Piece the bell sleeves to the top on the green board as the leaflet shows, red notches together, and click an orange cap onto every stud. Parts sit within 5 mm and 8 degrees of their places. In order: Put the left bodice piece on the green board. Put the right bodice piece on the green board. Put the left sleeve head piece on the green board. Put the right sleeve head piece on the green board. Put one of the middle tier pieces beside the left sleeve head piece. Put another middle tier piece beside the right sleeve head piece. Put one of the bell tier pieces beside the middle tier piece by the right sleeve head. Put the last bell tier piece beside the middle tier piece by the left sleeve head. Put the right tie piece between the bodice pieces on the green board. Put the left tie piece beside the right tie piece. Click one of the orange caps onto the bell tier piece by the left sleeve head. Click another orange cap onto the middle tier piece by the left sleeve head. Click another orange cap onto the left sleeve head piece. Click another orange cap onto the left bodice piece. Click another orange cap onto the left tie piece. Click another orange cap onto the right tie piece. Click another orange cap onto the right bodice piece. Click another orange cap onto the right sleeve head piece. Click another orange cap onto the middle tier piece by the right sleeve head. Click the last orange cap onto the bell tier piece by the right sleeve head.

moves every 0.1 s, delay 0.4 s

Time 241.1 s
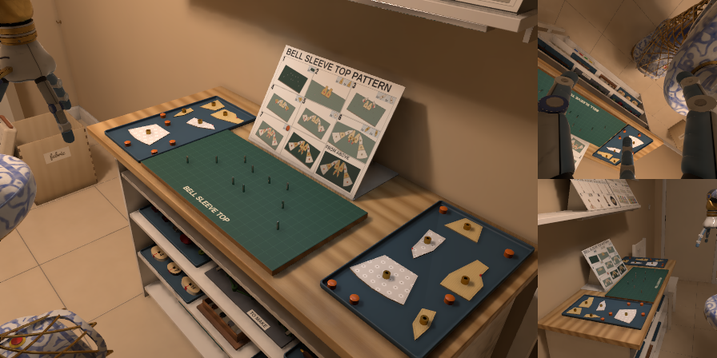C534 R398599441500600500422500563142t500418647i571541647m429541647e318525454

hold
B502500499
B509499496
B518498492
B526497487
B533497484
B539496481
B545495479
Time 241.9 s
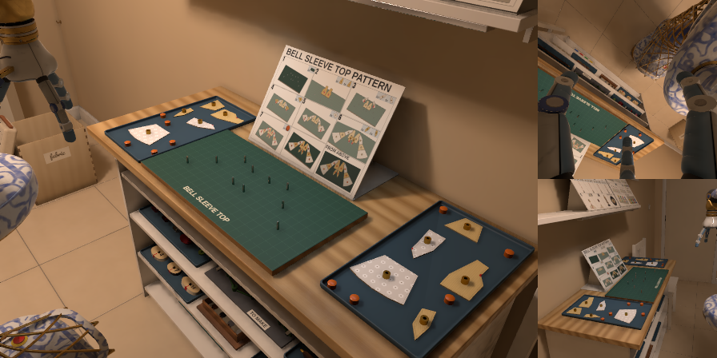C534 R399599442500600500423500563142t500418647i571541647m429541647e319525455

B548494477
B550494476
B550494476
B548495477
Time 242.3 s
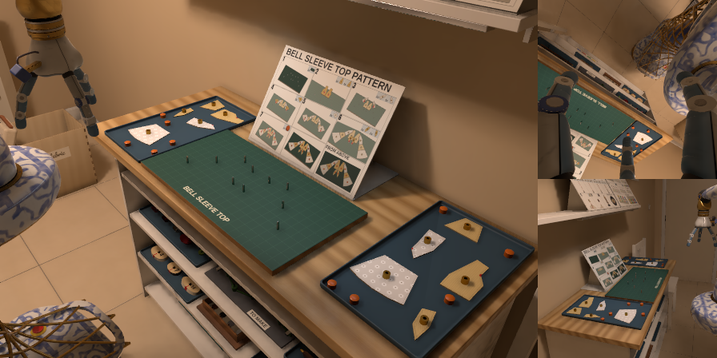C534 R411599449500600500426500568142t500418647i571541647m429541647e332525468

B544495479
B538496481
B533496484
B525497488
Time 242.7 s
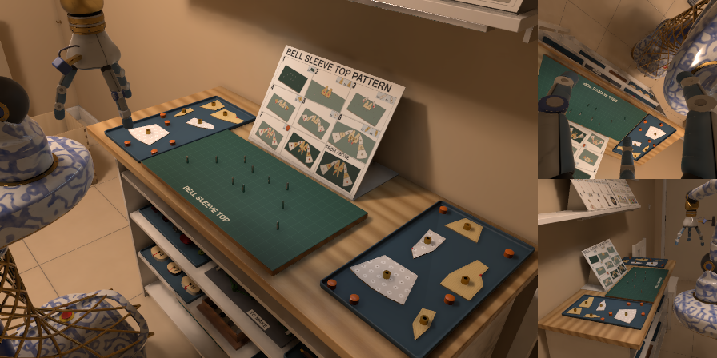C534 R426599457500600500431500573142t500418647i571541647m429541647e348525481

B516498493
hold
hold
hold
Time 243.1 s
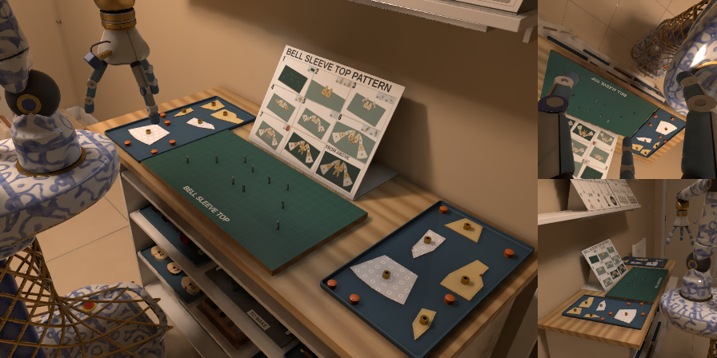C534 R435599461500600500434500575142t500418647i571541647m429541647e357525488

hold
hold
hold
hold
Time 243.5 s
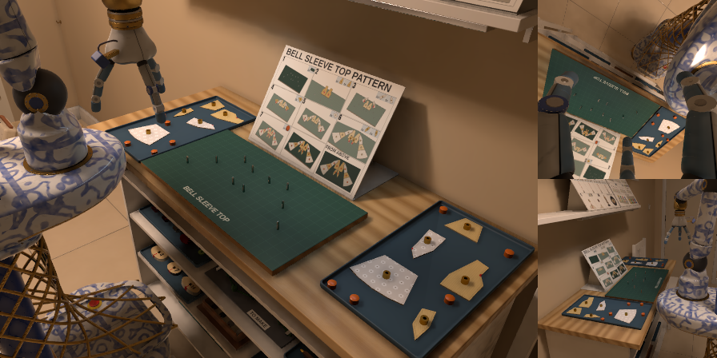C534 R437599462500600500435500576142t500418647i571541647m429541647e361525490

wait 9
R501501502500501500500
R505502505499503500500
R510505510499506500500
R515508517499509500500
R518511523498513499500
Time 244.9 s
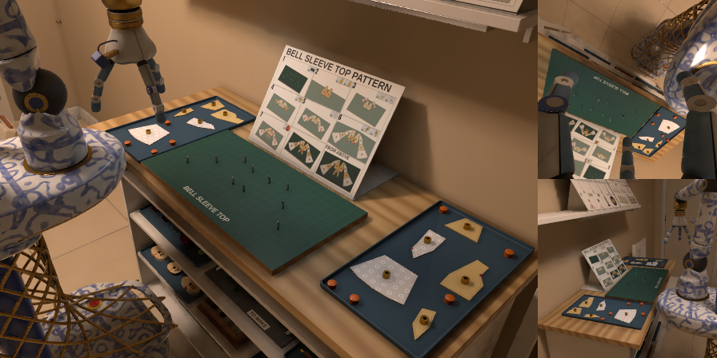C534 R437599462500600500435500576142t500418647i571541647m429541647e361525490

R522514530498516499500
R523518537498519498500
R523521543498521498500
R522524548499523497500
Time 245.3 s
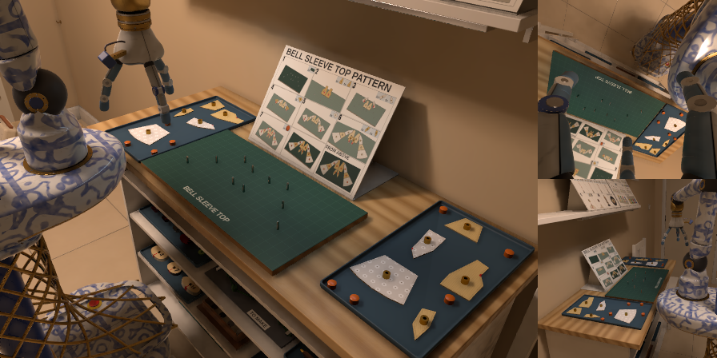C534 R440601466500600499441501581142t500418647i571541647m429541647e364525491

R520527554500524497500
R515529558500526497500
R510531562501527496500
R504533564502528496500
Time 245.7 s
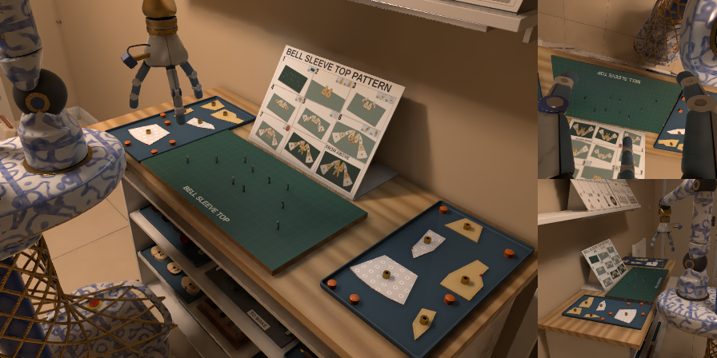C534 R450608481500600495465505594142t500418647i571541647m429541647e371524493

R498534564503528497500
R492534562503527498500
R486533559504527498500
R481532555504526499500
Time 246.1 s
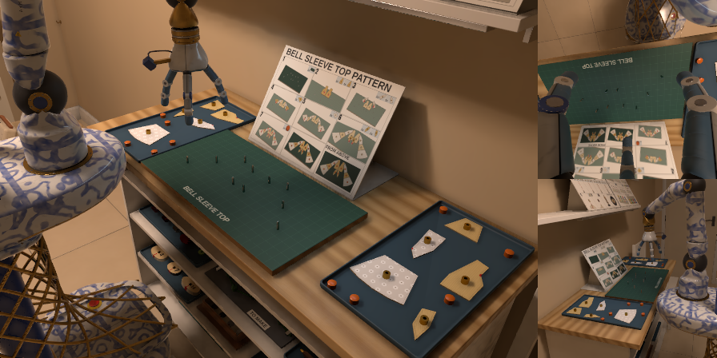C534 R457620504502600493501507600142t500418647i571541647m429541647e381525499

R479529549504524499500
R477527544504521500500
R477523538503519501500
R479519530503517501500
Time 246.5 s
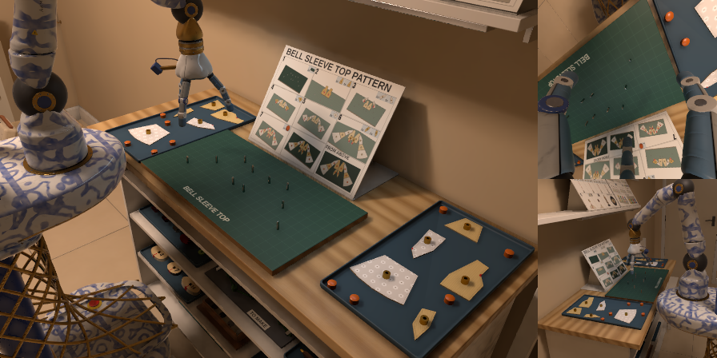C534 R453636533503600495545503589142t500418647i571541647m429541647e391527509

R481516524503513501500e505504509
R485511517502509501500e504503505
R491507510501506501500
R496503505501503500500
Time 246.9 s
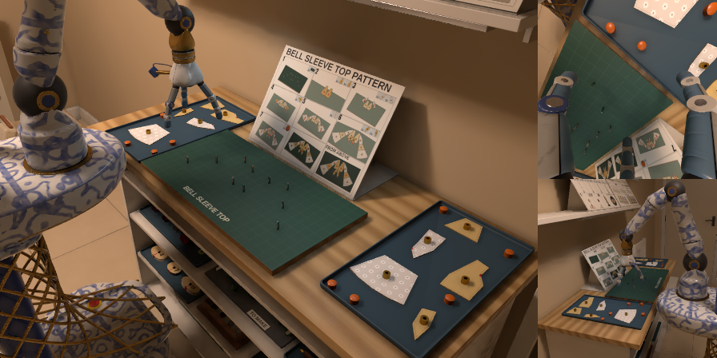C534 R444647550501600498570501572142t500418647i571541647m429541647e394530517

R499501501501501500500
hold
hold
R500499501
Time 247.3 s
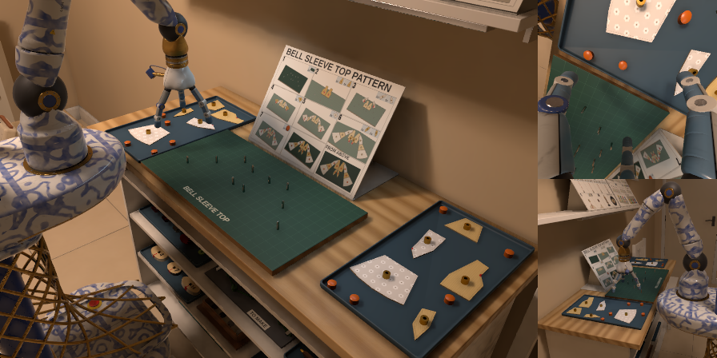C534 R438651556500600499578500563142t500418647i571541647m429541647e395531519

R501499503t500506500i495497500m505497500
R504499508t500512500i490494500m510494500
R511500521t500511500i490494500m510494500
R518500535t500509499i491495499m509495499
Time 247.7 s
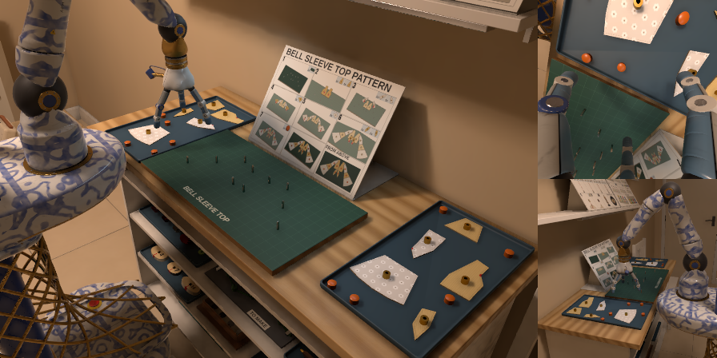C534 R438652557500600500578500562142t500418647i571541647m429541647e395531518

R525501547t500506500i491495500m509495500
R528501554t500505500i490495500m510495500
R530506559t500506500i490494500m510494500
R530511559t500507500i490494500m510494500
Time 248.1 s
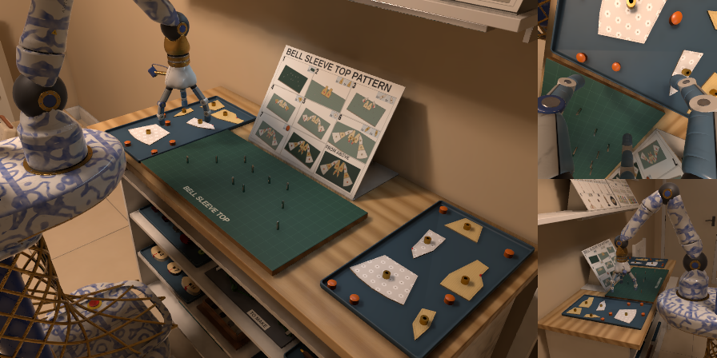C534 R440651561500600500578500562126t500429647i562535647m438535647e397532521

R530519558t500508500i490494500m510494500
R527524553t500508500i490494499m510494499
R521526542t500508500i490494495m510494495
R515522528t500508500i490494490m510494490
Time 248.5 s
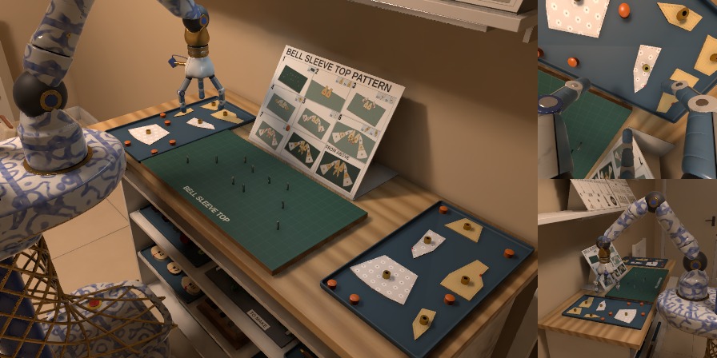C534 R453653585499600499578501562101t500438647i549528647m451528647e410546538

R508515514t500508500i489494487m511494487
R503508506t500511495i490494491m510494491
Rt500512491i490495495m510495495
R500500500t500512489i491495499m509495499
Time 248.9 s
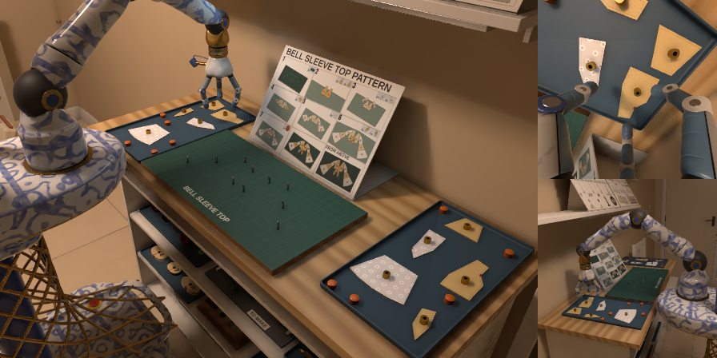C534 R463663605499600499579502562074t500448647i536521644m464521644e418563551

Rt500512491i495497500m505497500
Rt500510494i497498500m503498500
Rt500507498
Rt500505499
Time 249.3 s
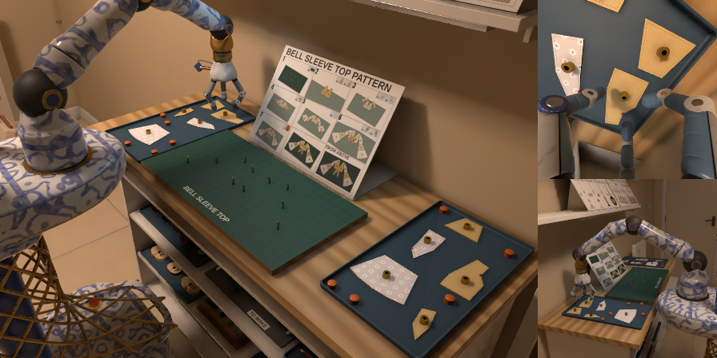C534 R465666607499600500578500562049t500460642i525514633m475514633e418565552

Rt500504500
Rt500504500
Rt500503500
hold
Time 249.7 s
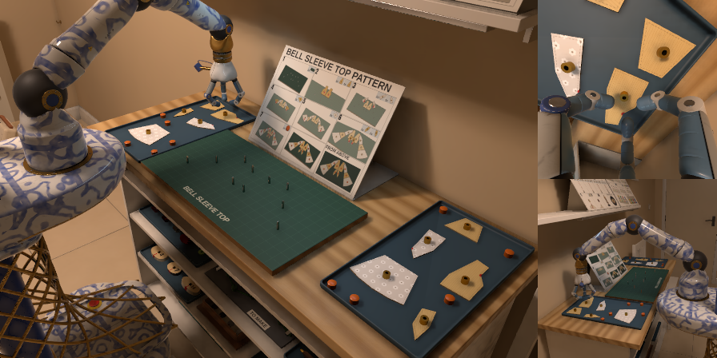C534 R465666607500600500578500562031t500474633i519511633m481511633e418565552

hold
R500502499
R500505497
R499509497
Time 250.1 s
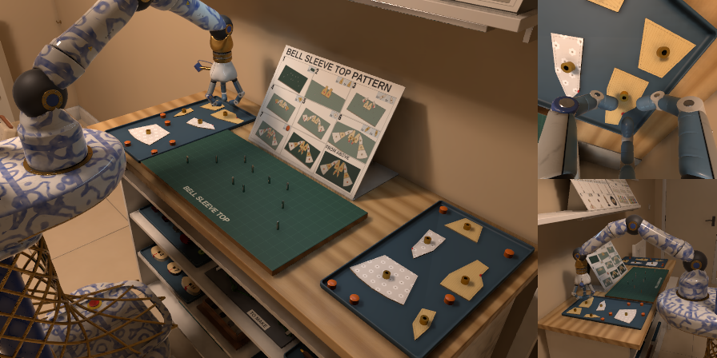C534 R465666607500600500578500562028t500478633i519511633m481511633e418565552

R499512497
R499514499
R500515499
R500513500
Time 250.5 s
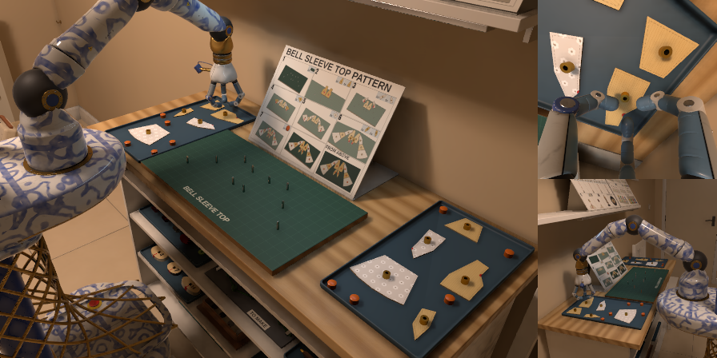C534 R465667607500600500578500562028t500479633i519511633m481511633e419565552

R500510500
R500508500
R500506500
hold
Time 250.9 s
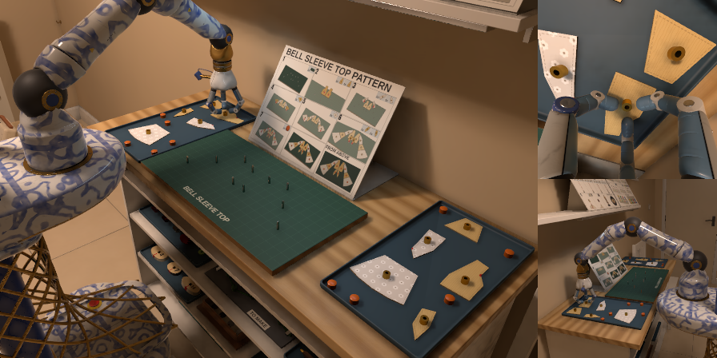C534 R464673606500600500578500562028t500479633i519511633m481511633e419567553

hold
R500500500
R500498500
hold
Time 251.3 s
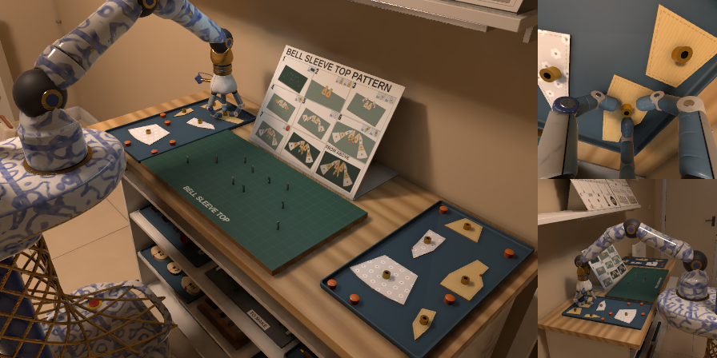C534 R464675606500600500578500562027t500479632i519511632m481511632e420569553

hold
hold
Rt500502500i497499500m503499500
Rt500504500i496497500m504497500
Rt500504500i496497500m504497500
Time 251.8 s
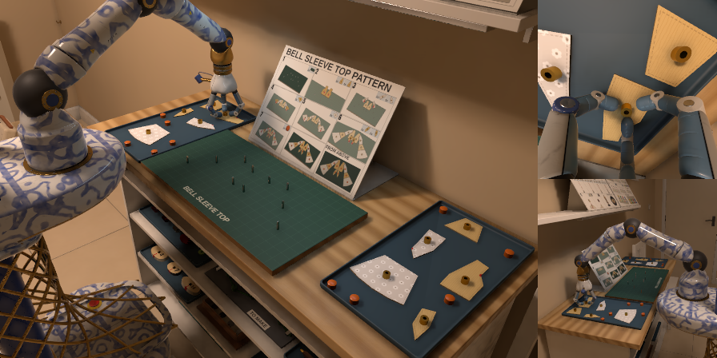C534 R464675606500600500578500562027t500479633i519511633m481511633e420568553

Rt500504500i496497500m504497500
Rt500504500i495498500m505498500
Rt500504500i495498500m505498500
Rt500504500i495498500m505498500
Rt500500499i499499499m501499499
Rt500502497i496498496m504497496
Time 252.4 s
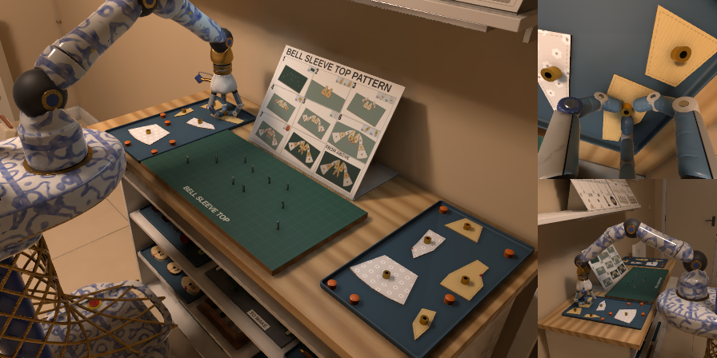C534 R464675606500600500578500562016t500484633i514508633m486508633e420568553

Rt500505496i493496494m508495494
R500499500t500507496i491495493m509495493
R500495500t500506497i492496495
R500489499
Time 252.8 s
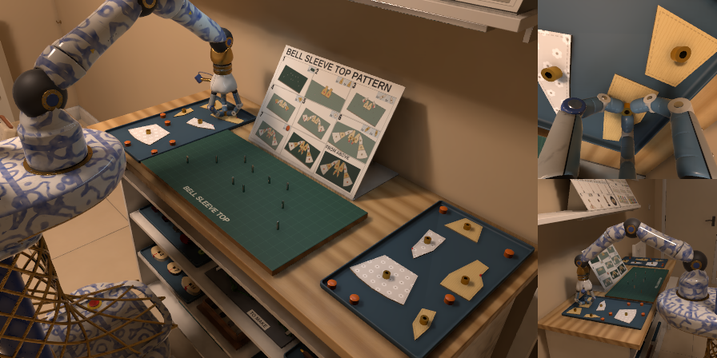C534 R464675606500600500578500562012t500485633i512507633m488507633e420568553

R500481499
R499473498500499500500
R496471492500496500500
R493475482499492500500
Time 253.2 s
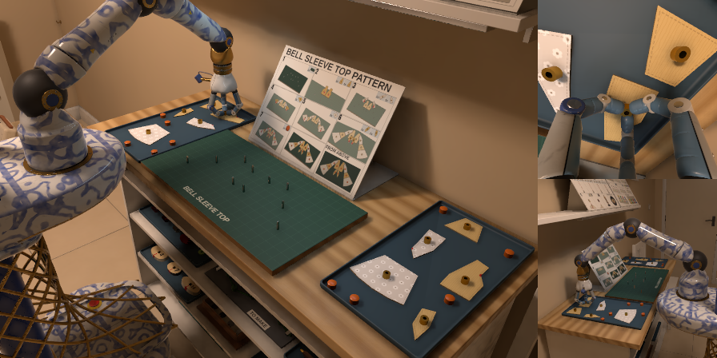C534 R464674606500600500578500562009t500487632i511506632m489506632e420567553

R490485466499485500500
R489494451500479500500
R492498440500475501500
R497499436499474501500
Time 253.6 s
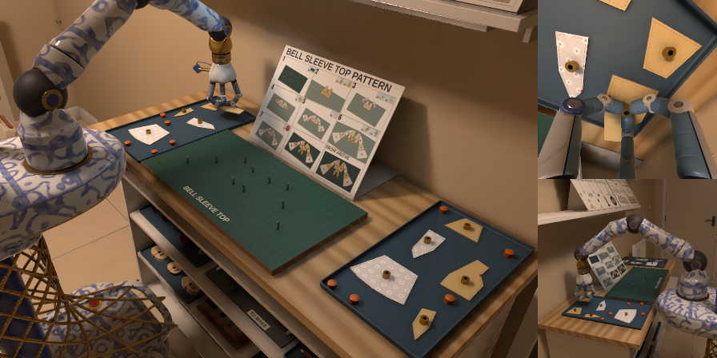C534 R464665605500600501577500564009t500487632i511506632m489506632e418562550

R504500434499473501500
R510501434499472500500
R516500435499472500500
R520500438498473501500
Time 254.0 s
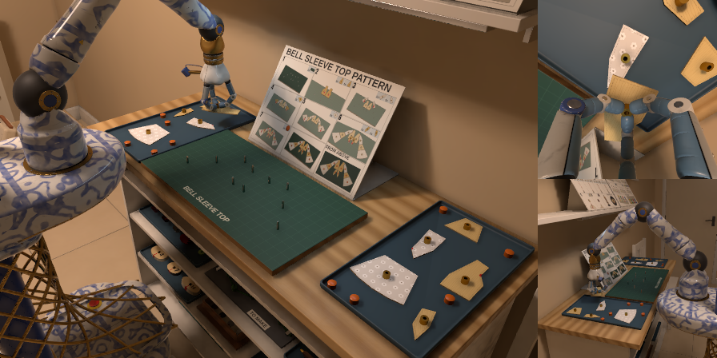C534 R460661587501600501557499582009t500487632i511506632m489506632e415549538

R524500440498473501500
R528500441499473501500
R531500442499473500500
R534500443499473500500
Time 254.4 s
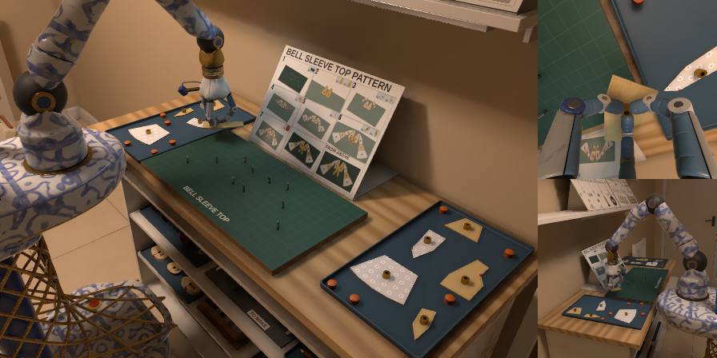C534 R463661560501600501520499598009t500487632i511506632m489506632e417542521

R535501447499473500500
R533502452500476500500
R526504463500481500500
R518506476500487500500
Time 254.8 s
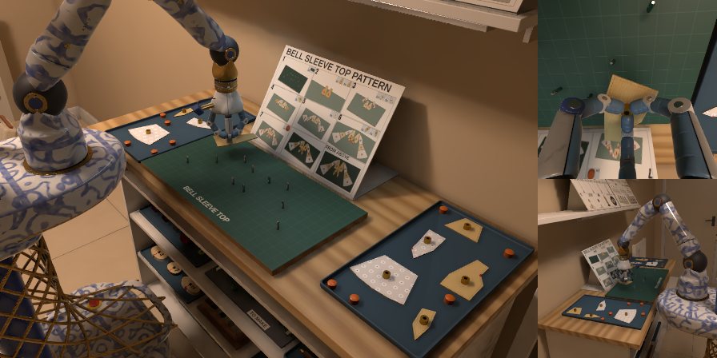C534 R474661535500600500481500598009t500487632i511506632m489506632e422542507

R510506488499493499500
R504505496
hold
hold
